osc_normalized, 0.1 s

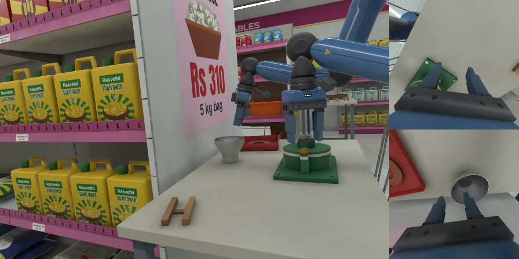R 566 -120 993, 27 7 -96, -15 99 3, 44. L 294 212 994, 0 0 -100, 87 49 0, 60. Base. Camera 246 954 1140, 43 -89 -14, -90 -42 -9

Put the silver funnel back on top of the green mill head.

[0.081, -0.009, -0.036, -0.014, -0.013, 0.072, 0.05, 0.000, 0.000, 0.000, 0.000, 0.000, 0.000, -0.27, 0.000, 0.000, 0.000]
